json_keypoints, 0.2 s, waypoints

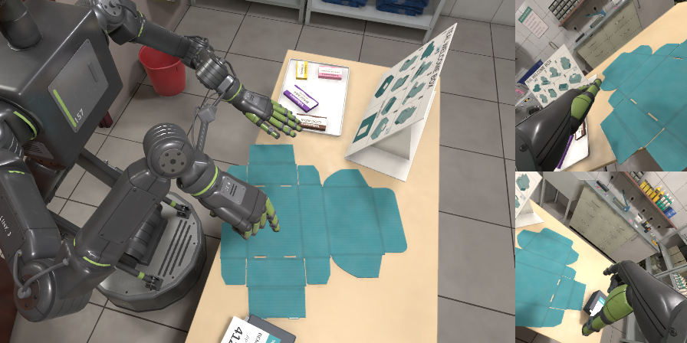R 543 -211 1130, 0 0 -100, 100 0 0, 72, tips 15 -12 123, 15 105 124, 6 44 75, -10 40 66, -21 39 60. L 482 150 933, 14 0 -99, -99 -4 -14, 28, tips 55 -104 74, 26 -140 101, 4 -154 102, -17 -145 97, -40 -121 88. Base. Camera 645 -506 1759, -14 53 -83, 97 26 0
{"right": {"points": [543.7, -211.1, 1249.5, 497.5, -211.1, 1129.6, 589.4, -211.1, 1129.5], "thumb": [15.1, -12.3, 123.0], "index": [15.1, 105.4, 123.7], "middle": [5.9, 43.8, 74.9], "ring": [-9.8, 40.1, 66.0], "little": [-21.4, 38.8, 60.1]}, "left": {"points": [465.1, 150.6, 1051.4, 458.0, 149.0, 929.2, 505.4, 151.1, 935.9], "thumb": [55.2, -104.1, 74.4], "index": [26.3, -140.5, 100.8], "middle": [3.8, -153.6, 102.3], "ring": [-17.4, -145.2, 97.1], "little": [-39.5, -120.6, 88.2]}, "base": [0.0, 0.0, 0.000]}

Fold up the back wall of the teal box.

{"right": {"points": [543.9, -211.0, 1249.1, 497.8, -211.0, 1129.2, 589.3, -211.0, 1128.9], "thumb": [14.9, -12.0, 123.1], "index": [14.9, 105.7, 124.2], "middle": [5.9, 43.8, 74.8], "ring": [-9.8, 40.2, 65.9], "little": [-21.1, 38.8, 60.0]}, "left": {"points": [456.7, 146.7, 1024.3, 450.4, 144.7, 902.1, 498.1, 149.2, 909.1], "thumb": [54.6, -104.0, 74.4], "index": [26.7, -143.1, 97.1], "middle": [3.8, -153.7, 102.4], "ring": [-17.5, -145.2, 97.2], "little": [-40.1, -122.3, 85.6]}, "base": [0.2, 0.1, 0.000]}
